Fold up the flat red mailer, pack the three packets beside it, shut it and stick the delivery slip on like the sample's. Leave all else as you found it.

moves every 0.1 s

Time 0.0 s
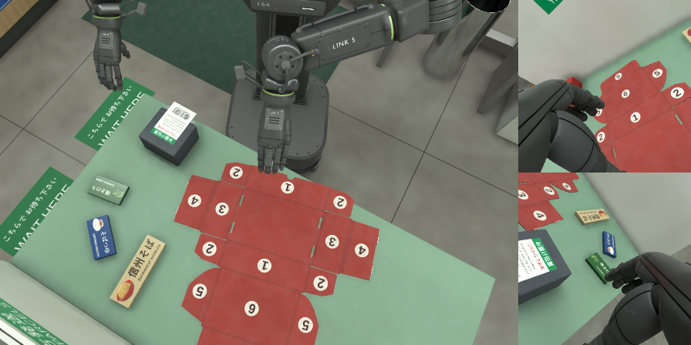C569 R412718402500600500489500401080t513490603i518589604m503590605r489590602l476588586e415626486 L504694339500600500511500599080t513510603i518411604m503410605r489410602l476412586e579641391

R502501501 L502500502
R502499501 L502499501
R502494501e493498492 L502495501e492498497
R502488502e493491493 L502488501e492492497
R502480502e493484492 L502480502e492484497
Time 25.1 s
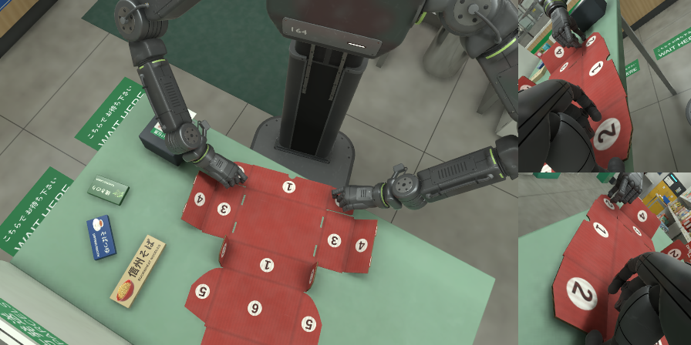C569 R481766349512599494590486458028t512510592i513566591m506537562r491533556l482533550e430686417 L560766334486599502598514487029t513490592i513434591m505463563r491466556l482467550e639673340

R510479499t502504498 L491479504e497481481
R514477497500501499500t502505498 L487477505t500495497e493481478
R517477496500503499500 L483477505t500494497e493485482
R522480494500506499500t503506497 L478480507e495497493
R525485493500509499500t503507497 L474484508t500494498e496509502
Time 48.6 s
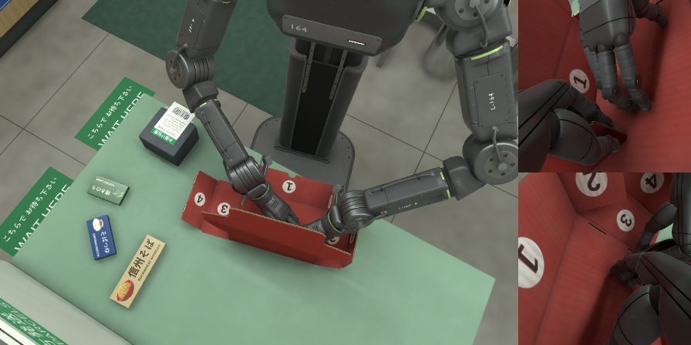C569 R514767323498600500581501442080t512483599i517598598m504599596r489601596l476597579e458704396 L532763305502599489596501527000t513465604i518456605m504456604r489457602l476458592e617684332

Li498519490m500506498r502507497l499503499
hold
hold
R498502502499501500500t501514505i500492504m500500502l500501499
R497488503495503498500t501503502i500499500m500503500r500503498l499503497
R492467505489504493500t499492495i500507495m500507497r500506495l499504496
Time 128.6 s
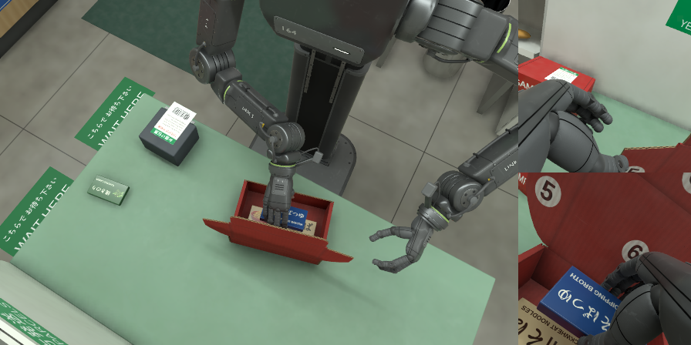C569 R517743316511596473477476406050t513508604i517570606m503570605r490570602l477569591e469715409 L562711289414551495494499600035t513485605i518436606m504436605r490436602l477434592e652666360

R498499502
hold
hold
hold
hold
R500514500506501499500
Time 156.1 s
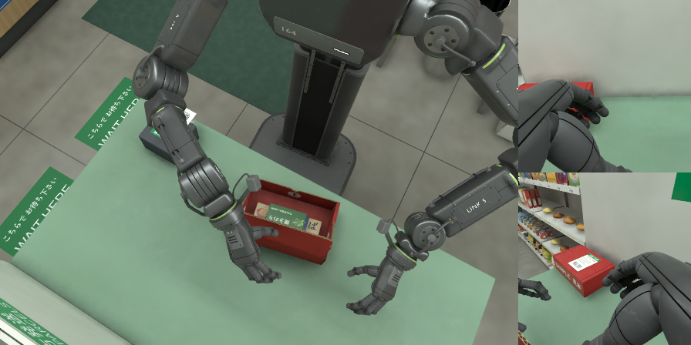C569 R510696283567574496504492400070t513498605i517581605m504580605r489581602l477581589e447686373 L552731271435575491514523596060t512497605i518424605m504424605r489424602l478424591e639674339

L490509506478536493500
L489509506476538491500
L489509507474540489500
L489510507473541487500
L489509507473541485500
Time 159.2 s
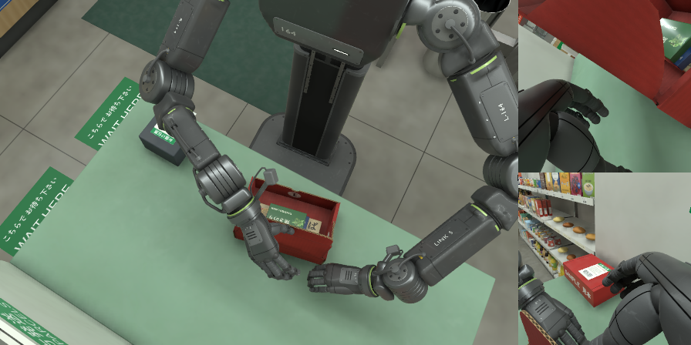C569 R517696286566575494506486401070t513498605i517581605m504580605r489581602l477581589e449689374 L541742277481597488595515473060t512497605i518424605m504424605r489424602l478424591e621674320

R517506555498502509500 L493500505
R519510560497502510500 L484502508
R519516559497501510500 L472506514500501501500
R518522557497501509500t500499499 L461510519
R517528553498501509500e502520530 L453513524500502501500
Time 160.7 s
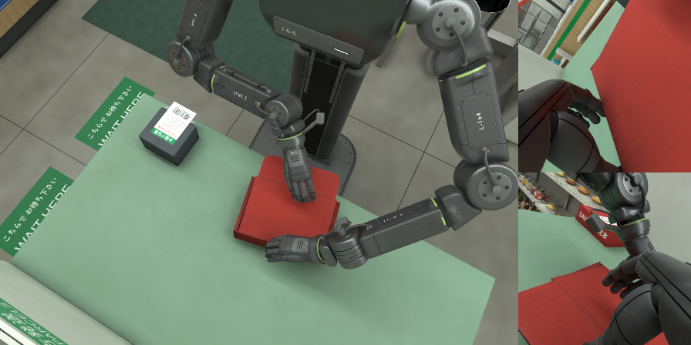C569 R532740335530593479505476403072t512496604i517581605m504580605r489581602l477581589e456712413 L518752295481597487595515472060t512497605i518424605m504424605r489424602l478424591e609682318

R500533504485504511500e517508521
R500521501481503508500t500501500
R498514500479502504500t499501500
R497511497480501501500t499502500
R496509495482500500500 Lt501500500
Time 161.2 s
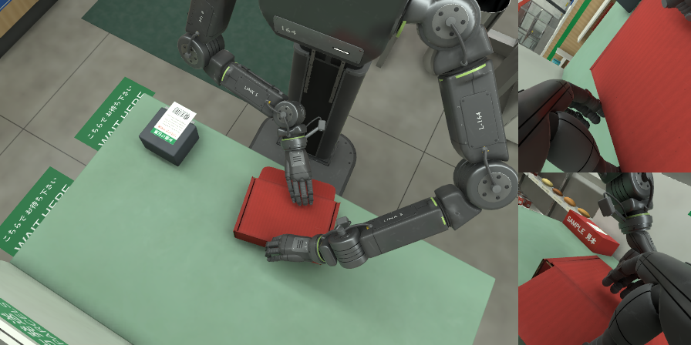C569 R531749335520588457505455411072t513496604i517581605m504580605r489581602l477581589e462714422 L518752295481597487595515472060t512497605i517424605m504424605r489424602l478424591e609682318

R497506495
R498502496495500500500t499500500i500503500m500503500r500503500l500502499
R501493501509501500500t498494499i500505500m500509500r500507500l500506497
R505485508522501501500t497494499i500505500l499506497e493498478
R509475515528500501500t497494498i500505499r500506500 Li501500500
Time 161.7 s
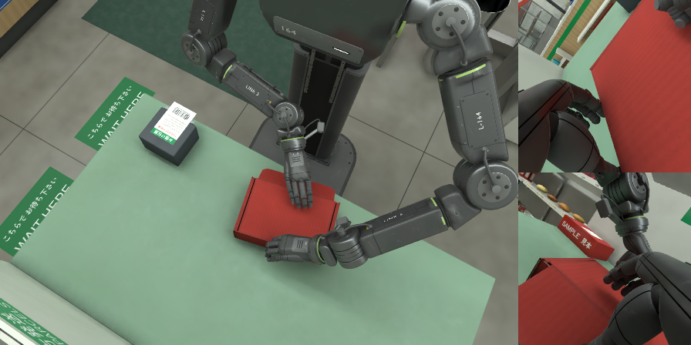C569 R531749334519588457504455411080t514490604i518586605m504588605r489587602l477586587e463715422 L517753295481597488595515472060t512497605i517424605m504424605r489424602l478424591e609682318

R511468520528499502500
R509460518521498501500t499498499
R506456511514498501500
R501459502t501501501
R498468495e501497480
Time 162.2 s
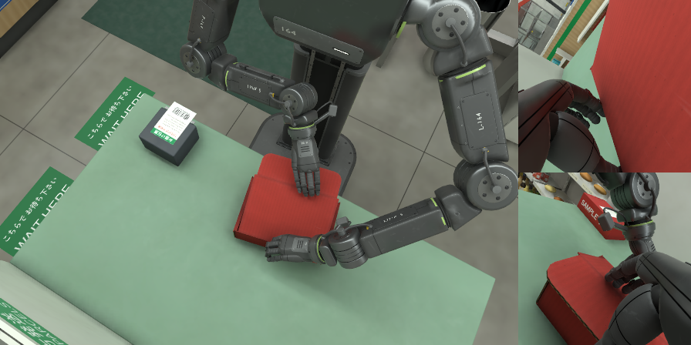C569 R534734340518597483506482402080t511487602i518589604m504590605r489590602l476588586e464714413 L518752295481597487595515472060t512497605i518424605m504424605r489424602l478424591e609682318

R497480494t501502501
hold
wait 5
Li501500499
L500500501
hold
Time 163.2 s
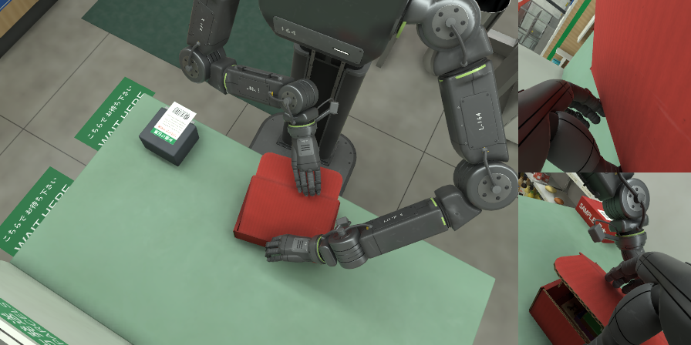C569 R533729339518597484506483402080t512489603i518589604m504590605r489590602l476588586e463714409 L518753295481597487595515472060t513497605i518425605m504424605r489424602l478424591e609682318

hold
hold
R497499493 Li500500501
R495499486500501500500
R494501483499501500500
R495504485497501500500
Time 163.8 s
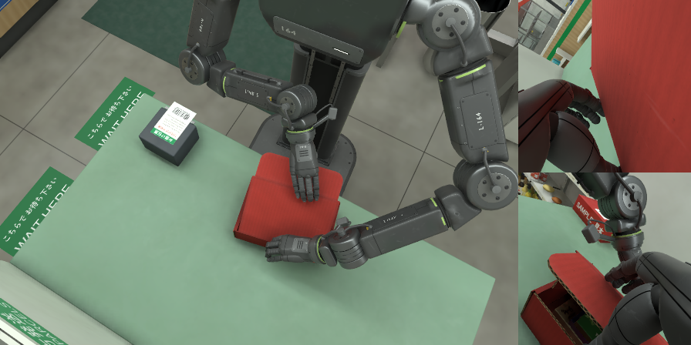C569 R532730334518597484505482402080t512489603i518589604m504590605r489590602l476588586e463713407 L518753295481597488595515472060t513497605i518424605m504424605r489424602l478424591e609682318

R496510489492500499500
R496515492487500499500
R496518492482500499500
R495518491479500499500t499504501
R495517490481500499500t498506502
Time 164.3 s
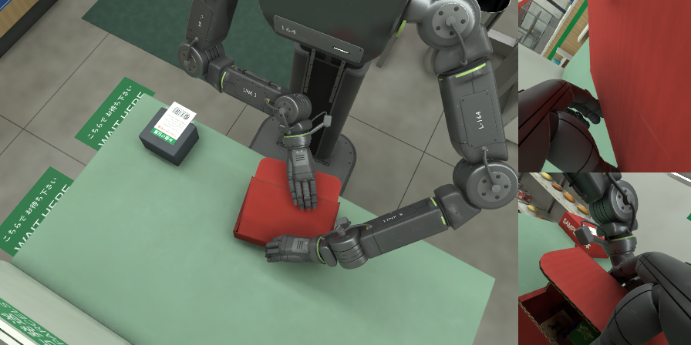C569 R531734330519591463504462408080t515484601i518592603m504591604r489590602l476588586e462714413 L518753295481597487595515473060t511497605i516424605m504424605r489424602l478424591e609682318

R494516489484499499500t497508503i500497501m500498501e498501514
R494514488486499500500t496509503i500496502e499501508 Lt503500500
R494513487488499500500t495510503i500494502 Li503500500
R493512486490499500500t495511503i500492503m499495502
R493511484493499500500t496513504i499487505r500497500 Lt504500500
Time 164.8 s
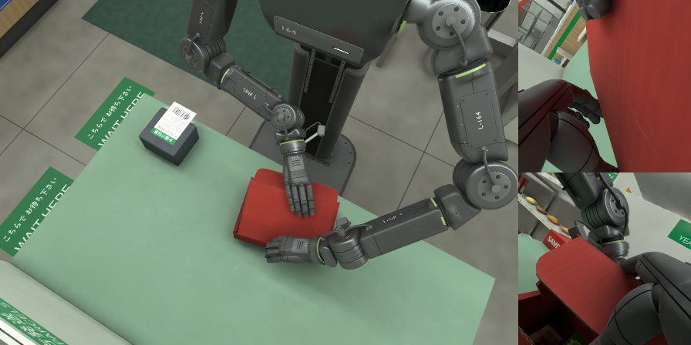C569 R529738325519582446504444417080t515486602i518592603m503590605r489590602l476588586e463714418 L517753294481597487595515473060t511497604i516424605m504424605r489424602l477424591e608682318

R493509486500500500500t497522505i499485505m500494501r500492500l500499501 L501500503
R495507490508500500500t499532505i499482504m500492500l500498501 Lt504500500i504501501
R497507496516500500500t500535503i499482503m500492500
R500509499523499500500t500529501i499483502m500492500r500498500 Li503501500
R501511502526499501500t500521500i499478501m500491500r500496500 Lt502501500
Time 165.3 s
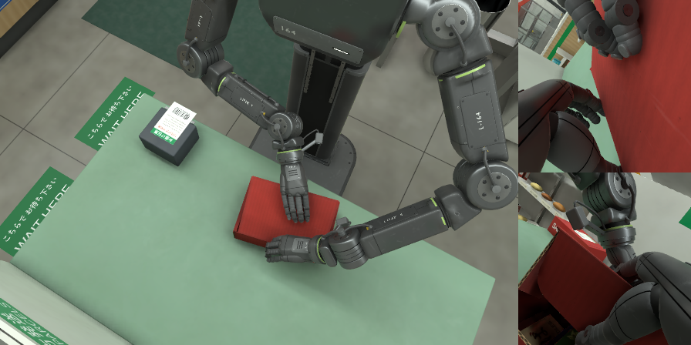C569 R528741322519589458504457410051t515514607i518578607m503579606r489582602l476586587e462714413 L518752295481597487595515473060t514497604i519424606m504424605r489424602l477424591e609682318

R503510506527499501500t500514499i499480500m500494500r500495500
R503509510524499502500t500511497i499484498m500497499r500495500e498493475 Li501501500
R504511513523499501500t499507498l500501500e500495479
R504513513522499501500t498500499i500486500m501496500e501496482 Lt500501500
R503515514521499501500t497496500i501489501m501495501r500499500e503498485 Li500501500
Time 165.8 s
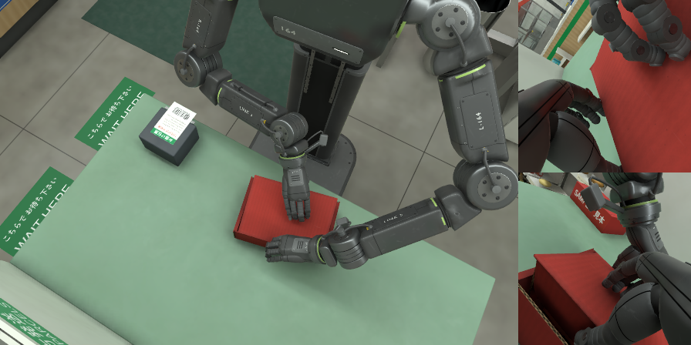C569 R529745326518597485505484401058t516510606i517577606m503584605r489579602l476587587e461712404 L518753295481597488595515473060t514497604i519424605m504424605r489424602l477424591e609682318

R503515512518499501500i501493501m501495501l501499500e504498487
R502512508514499501500t498506500i500494500m500494501r500498500l501499501 Lt499500500
Rt499508499m500493500r500498500l500499501
R500505503506500500500i500497499r500498500l500499501 Lt499500500
Rt500502499i500499500l500499500
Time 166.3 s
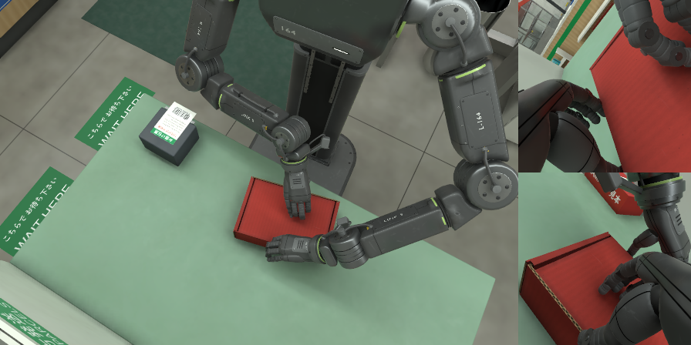C569 R530748329517599499506498400049t514513606i517568606m503583604r489576602l477584588e462711401 L518753295481597487595515473060t513497604i518425605m504424605r489424602l477424591e609682318

Rt500506499m500489501r500498500l500499500
Rt500506499i500499500l500502499
Rt500504499i500499500l500493503
Ri500494499m500487501l500489504 Li500500501
Rt499500499i500496499l500503499
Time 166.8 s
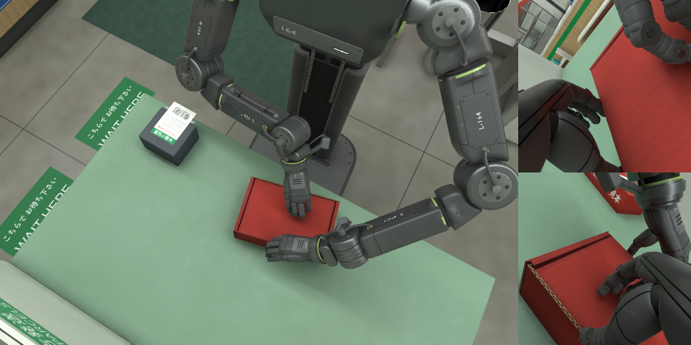C569 R530748329517599500505499400044t514515605i517564605m504578604r489575602l477576591e462711401 L518753295481597487595515473061t513497604i518424606m504424605r489424602l477424591e609682318

R500498502501501500500t499499500i500499500m500491501l500508497 L504493496500500499500t499494500i500507500m500506500r500506500l499505501
R499487502501504500500t499494500i500507500m500496501r500501500l500506498 L511481487t499489500i500510500m500511500r500512500l499511501
R495477503497508497500t499492500i500509500r500499500l500494503 L525469481500499498500t500488500i500509500m500512500r500513500l500511500
R488470503491512492500t500489500i500510500m500503500r500502500l500493503 L542462480501499497500t500490500i500509500m500507500r500505500
R475471504480514487500 L556462484502499497500t500497500i500503500m500501500r500504500l500503499
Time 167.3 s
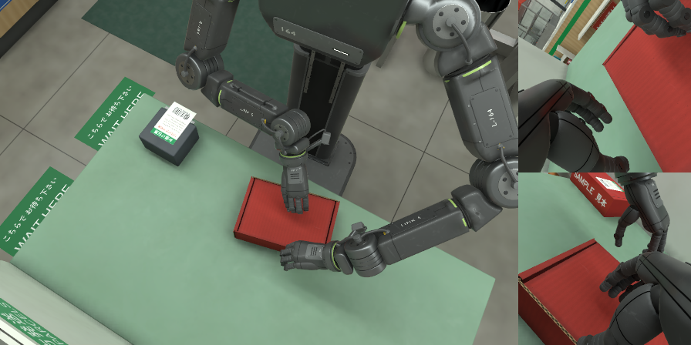C569 R528741329521597493496494400056t513506605i517574605m504574605r489575602l477577591e462712403 L527743289484598488596513473036t513485605i518436606m504436605r489436602l477436592e615677318

R459474505468514482500 L563466490502500498500t500501500i500503500m500502500l499500500
R446477507460512481500e466492579 L556474501504503497500t500497500i500505500m500505500r500505500l500503500
R439481510458509483500e476489586 L539485516507508494500t500496500
R441488517463505488500t500505500i500495500m500494500r500494500l500495500e490487583 L522494529512513490500t500495500
R446495525472501494500t500511500i500489500m500489500r500488500l500490500 L512500538517517486500t500496499i500503499
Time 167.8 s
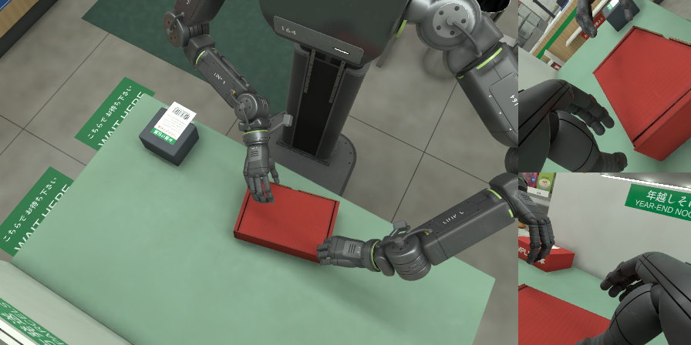C569 R506732330537573443475449418055t513505605i517573606m504573605r489573602l477571593e452709432 L545735293491600498594508466027t513481605i518442606m504441605r489441602l477439592e628667322

R453499535480496501500t500511500i500489500m500488500r500488500l500490500 L508501535517516486500t500498500i500500499
R460499545483491506500t500510500i500489500m500488500r500488500 L505501524
R464502556485487511500t500510500i500495500m500495500r500495500l499495499e581489581 Li500499500
R465507570487483515500t500503500i500494500m500495500r500495500l500498499e592486574
R465508579486481517500t500504500l500497500e572480557
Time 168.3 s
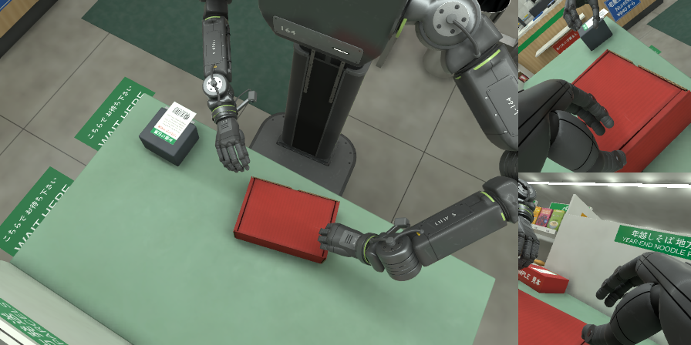C569 R490731349541563434494430429028t513518605i517560606m504559605r489560602l477561592e470704463 L547736301501599511590504456026t513480605i518442605m504441605r489441602l477439592e625668320

R466505579485479517500t500503499i500497499l500499500e538476541
R469503574484481515500t500501500i500499500
R473503567485488513500t500501500
R479506564485499510500
R485510563486514508500
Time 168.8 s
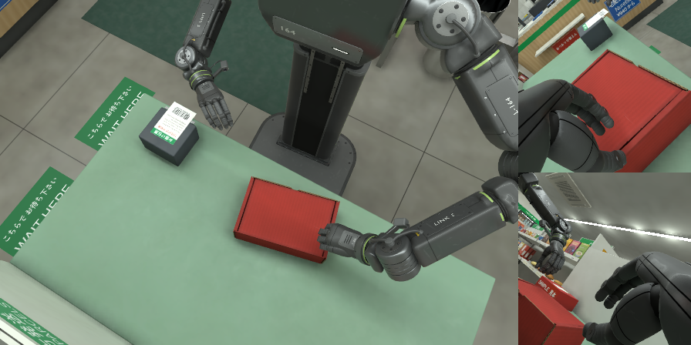C569 R478733377540557428519418446025t513521605i517558606m504558605r489558602l477560592e482695477 L547736301502599511590504456026t513480605i518442605m504441605r489441602l477439592e625668320

R490515562487529506500e563474519
R493519560489543504500e572472512
R493521555492551503500e572475502
R489523548495554502500e567481491
R483522539498550501500e551490487
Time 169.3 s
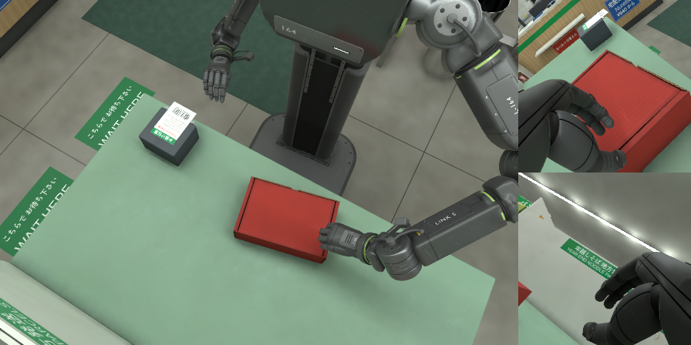C569 R473740399487546412493411454024t513521605i517558606m504558605r489558602l477560592e509685481 L547736301501599511590504456026t513480605i518442605m504441605r489441602l477439592e625668320

R472522528502542500500e527499488
R462521518504532499500e505506493
R454519509504522499500e486511498
R456516504503514499500e480514498
R469510502
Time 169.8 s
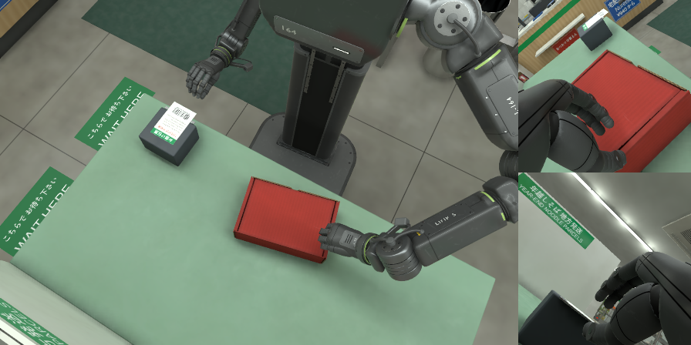C569 R456748405456550425475413457024t513521605i517558606m504558605r489558602l477560592e512687478 L547736301501599511590504456026t513480605i518442605m504441605r489441602l477439592e625668320

R484505501
hold
hold
hold
hold
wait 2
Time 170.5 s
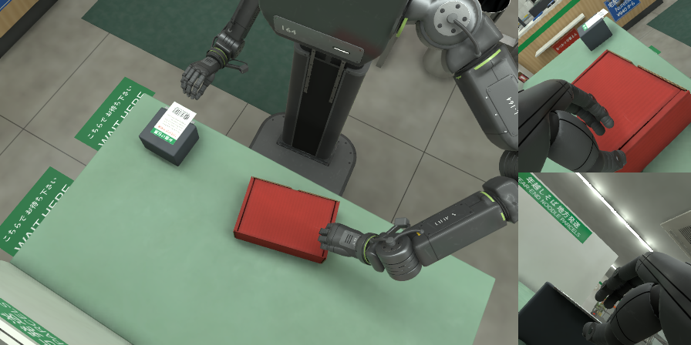C569 R454748405455550426474413457024t513521605i517558606m504558605r489558602l477560592e510688478 L547736301501599511590504456026t513480605i518442605m504441605r489441602l477439592e625668320

R500501500
hold
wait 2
R494503492498497509500
R489504484497494515500
R484504477498492513500e473520491
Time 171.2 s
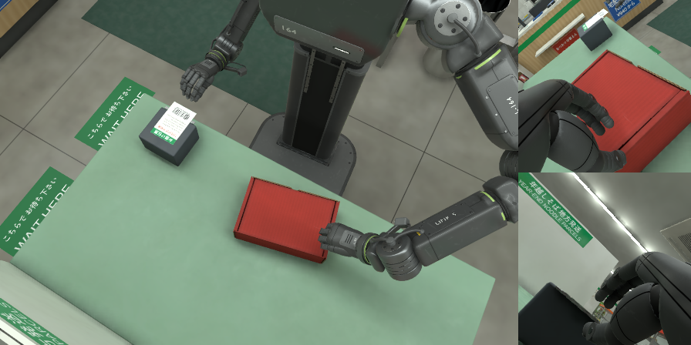C569 R453749403454545424482411458024t513521605i517558606m504558605r489558602l477560592e508692476 L547736301501599511590504456026t513480605i518442605m504441605r489441602l477439592e625668320

R483501475502494504500e471510500
R486500479503500493500
R491499484502505487500t500503500i500496500m500497500r500497500l500497500
R496499492501506489500t500505500i500494500m500495500r500495500l500495500
R499499497500504493500t500505500i500494500m500495500r500495500l500495500
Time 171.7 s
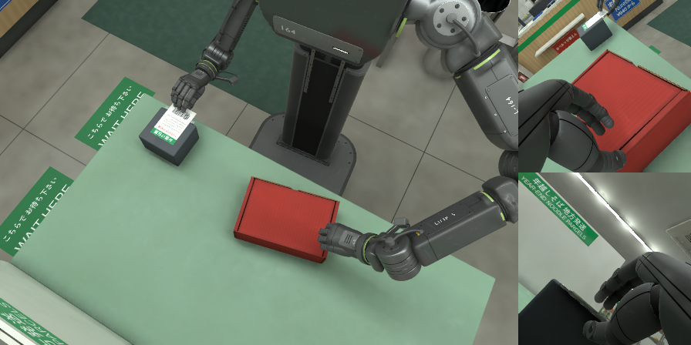C569 R448750394456549425477413456019t513523605i517555606m504555605r489556602l477557592e502694475 L547736301502599511590504456026t513480605i518442605m504441605r489441602l477439592e625668320

Rt499505500i500494500m500495500r500495500l500495500
Rt499505500i500494500m500495500r500495500l500495500
Rt500505500i500494500m500495500r500495500l500495500
Rt500505500i500493500m499495500r500495500l500495500
Rt500505500i500494500m499495500r500495500l500495500
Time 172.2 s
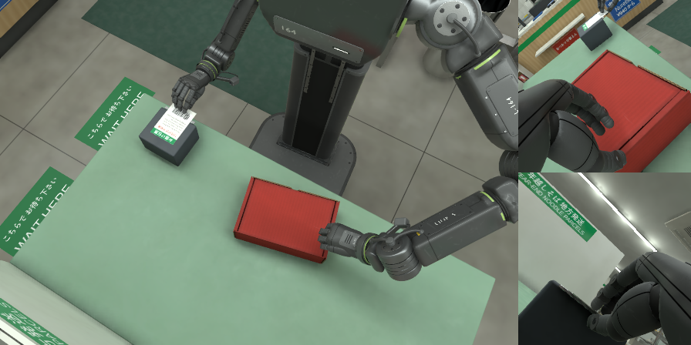C569 R448750394457550425475413457004t513530605i517546606m504548606r489548602l477550592e503694475 L547736301502599511590504456026t513480605i518442605m504441605r489441602l477439592e625668320

Rt500505500i500497499m500495500r500495500l500495500
Rt500506500i500497499m500497500r500495500l500495500
R499500500t501509497i500495498m500499499r500493500l501493500
Rt502515494i499492497m500498498
Rt502518492i499491496m501496497r501497499
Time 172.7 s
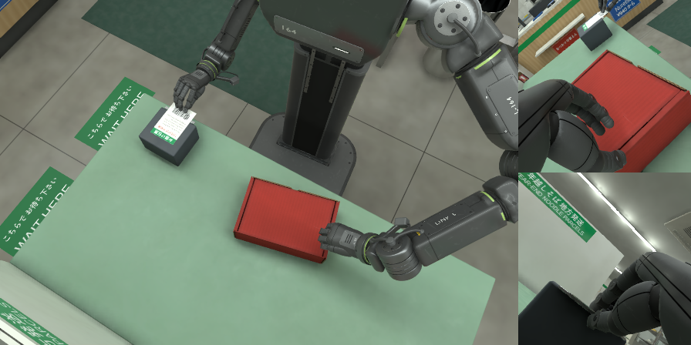C569 R448749394456550425475413457000t512531605i518542605m503544605r489542603l477541592e503694475 L547736301501599511590504456026t513480605i518442605m504441605r489441602l477439592e625668320

Rm501497498r501495498
Rt502518493i500491497m500497499
hold
hold
R499496500r502494497
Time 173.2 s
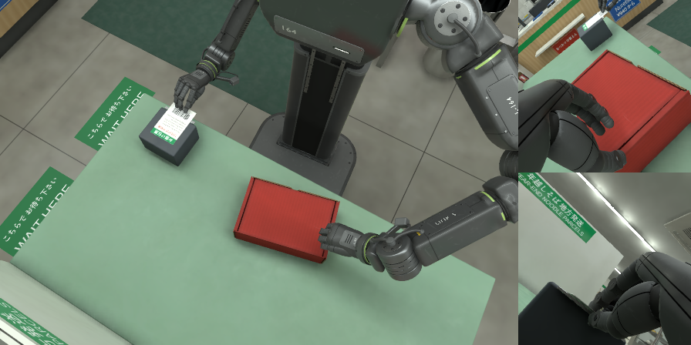C569 R448749394456549425475413457000t513532605i519542606m503543605r488541603l477539592e503694475 L547736301501599511590504456026t513480605i518442605m504441605r489441602l477439592e625668320

R499489500
R499479499
R498470497
R496462495498498500500
R494457493496494501500t501515494i498490496r500499499
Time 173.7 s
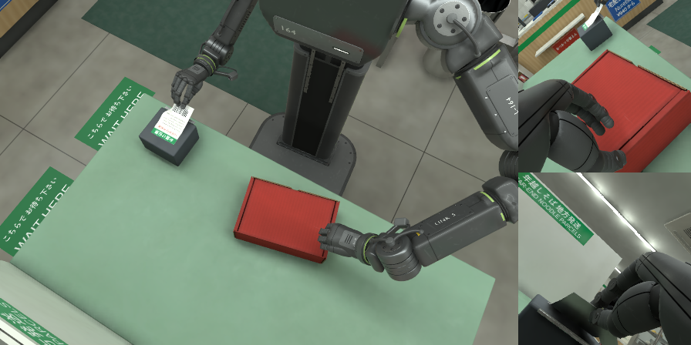C569 R447740393457550425475413457000t513534604i519542605m503543605r490537601l477539592e504690479 L547736301502599511590504456026t513480605i518442605m504441605r489441602l477439592e625668320

R492456490494488503500
R489459485494483505500
R488468474498476509500i497491496m501495498
R488477462505470512500
R488484446513461515500
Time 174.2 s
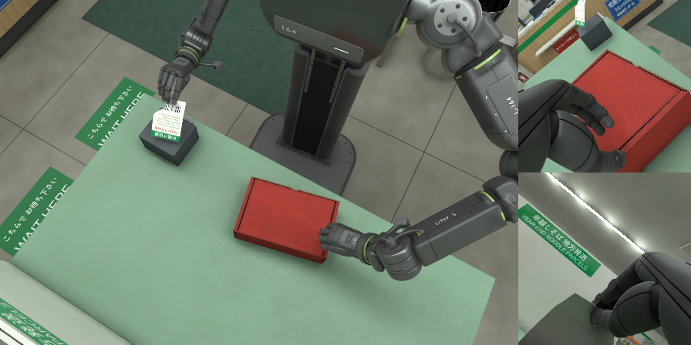C569 R443725384474544414494411456000t513534604i519541605m504544605r490537601l477539592e486686485 L547736301501599511590504456026t513480605i518442605m504441605r489441602l477439592e625668320

R489488434518455516500
R492489425522452516500
R495491423523454516500
R500492429522462515500
R504493439518473514500
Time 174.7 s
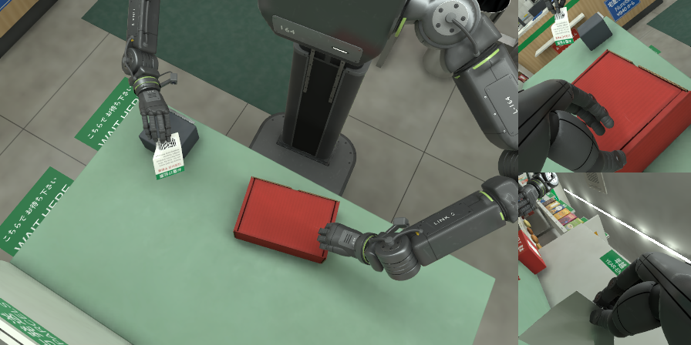C569 R443722355515565426544429446000t513535604i518542605m504544606r490537601l477539592e431675463 L547736301502599511590503456026t513480605i518442605m504441605r489441602l477439592e625668320

R516494451513486511500
R530495459507497508500
R551496461503505506500
R569496460500510504500
R582496458498514503500t503514495m500494497
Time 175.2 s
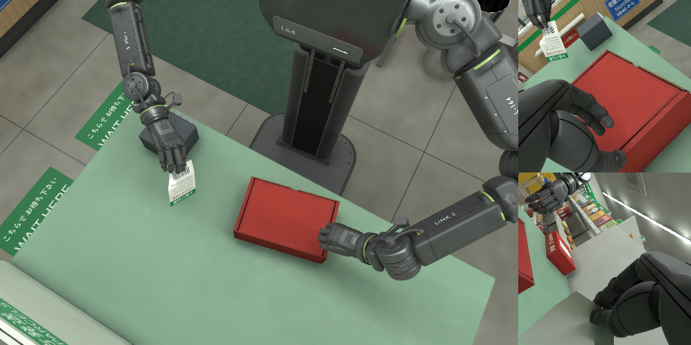C569 R456721336511576435556441441000t513535604i518542605m504544606r490537601l477539592e421675444 L547736301502599511590503456026t513480605i518442605m504441605r489441602l477439592e625668320

R590496457497517502500e517550443
R592496460497518502500e533561441
R590496465496518501500e550568444
R579497474495518499500e564566458
R567499482494519497500
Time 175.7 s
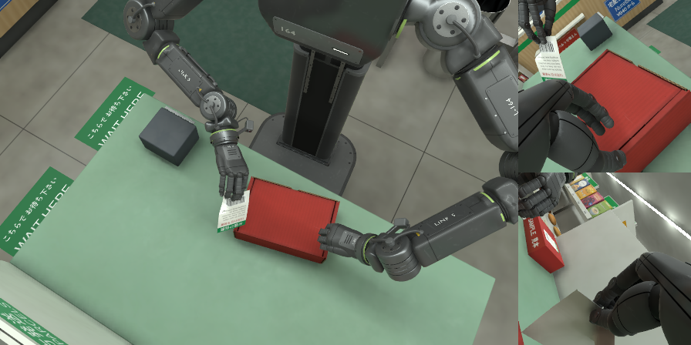C569 R490720320493573432541440432000t513535604i518542606m503544605r490537601l477539592e435698423 L547736301502599511590504456026t513480605i518442605m504441605r489441602l477439592e625668320

R555501493490521492500
R548503503486523487500e588544517
R542507513482524483500e588533529
R538509519479524481500e579522527
R533508520479521483500e563513518
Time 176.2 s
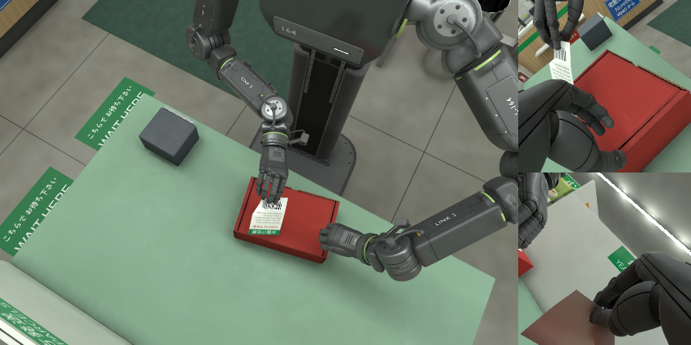C569 R510722321481562423507423436000t513535604i518542606m503544605r490537601l477539592e468716428 L547736301501599511590504456026t513480605i518442605m504441605r489441602l477439592e625668320

R527506518481518486500e542507504
R518503513487511490500
R509501507492506495500
hold
hold
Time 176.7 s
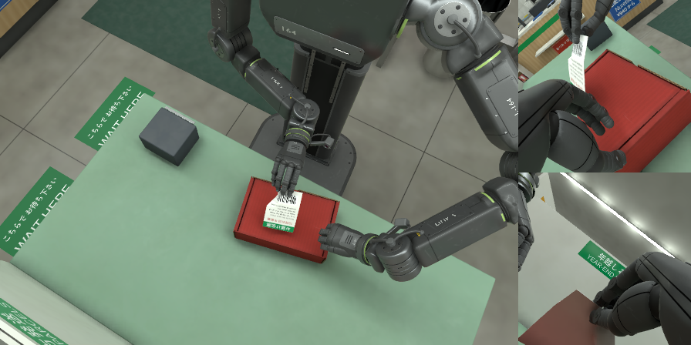C569 R517724325476550417487413452000t513535604i518542606m503544605r490537601l477539592e479718429 L547736301501599511590504456026t513480605i518442605m504441605r489441602l477439592e625668320

hold
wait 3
R499499502
R499498502
hold
hold
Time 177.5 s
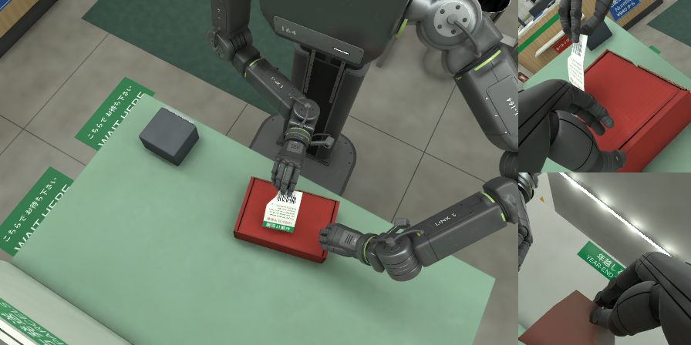C569 R517723325476550417487413452000t513535604i518542606m503544605r490537601l477539592e479718430 L547736301501599511590504456026t513480605i518442605m504441605r489441602l477439592e625668320

hold
R499507501500502499500 L487499504
R500515500500504499500 L474500507
R500522501500504500500t503513495m501493496 L460500510
R500525503500503500500 L454500512
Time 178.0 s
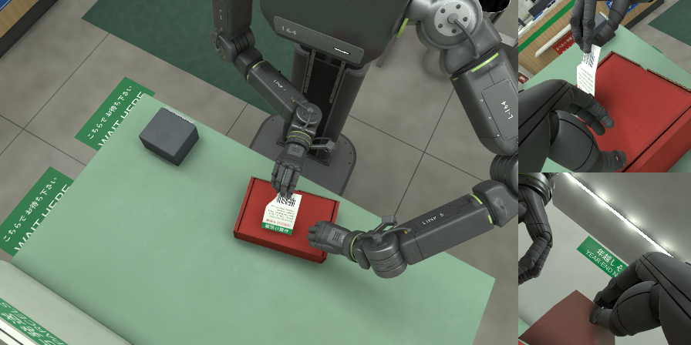C569 R517728325473550418485413452000t513535604i518542606m504544605r490537601l477539592e481718429 L539736303502599511590504456026t513480605i518442605m504441605r489441602l477439592e621670318

R501527507500502500500 L452500513
R502526511 L454501513
R503523511 L458503513
R502517509 L462505513
R501512506 L465507513
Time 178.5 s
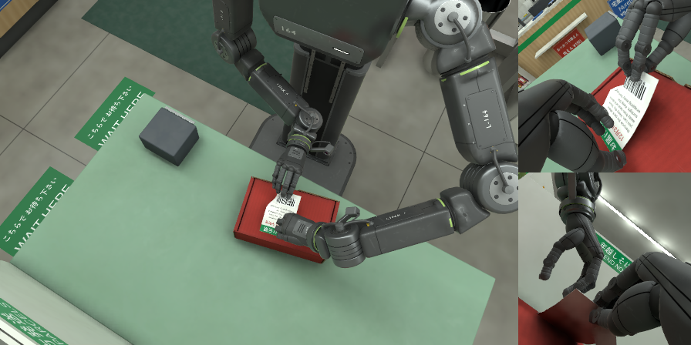C569 R518738328472550418484413453000t513535604i518542606m504544605r490537601l477539592e482718428 L521738307502599511590503456026t513480605i518442605m504441605r489441602l477439592e608675314

R500508504 L468509513
R500505502 L475511511
L481513509
L489515506
L495518503
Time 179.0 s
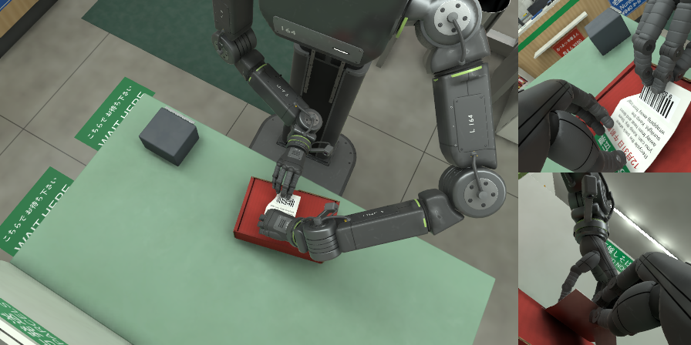C569 R518740329472550418484413453000t513535604i518542606m504544605r490537601l477539592e482718428 L512743311502599511590504456026t513480605i518442605m504441605r489441602l477439592e600679313

L499518502
Rt502510496i498492497m500496498 L500516501
Rt501503499i499497499m500498499 L500510501
R500500501t500499500i501500500m500501500
Rt500499500i501502500m500502500r500502500l500502500
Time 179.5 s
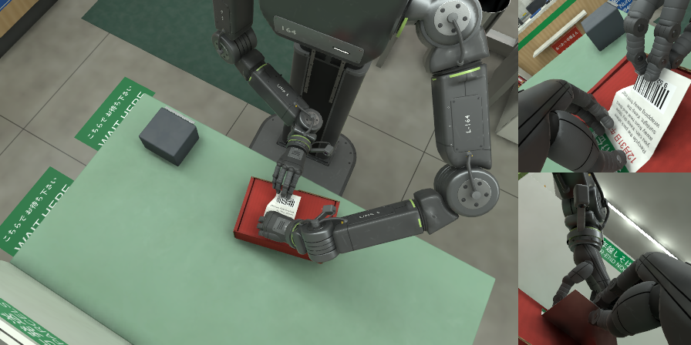C569 R518740329472550418484413453000t513533605i518543606m504544605r490538601l477539592e482718428 L512747311501599511590503456025t513480605i518442605m504441605r489441602l477439592e598681314

Rt500499500m500503500r500503500l500503500 Lm499500500
Rt500498500i500506501m500503500r500504500l500503500
Rt500495499i500510499m500506500r500507500l500506500 Lt499501500
Rt500491499i500514499m500507500r500510501l500510500
Rt500491499i500509499l499510500
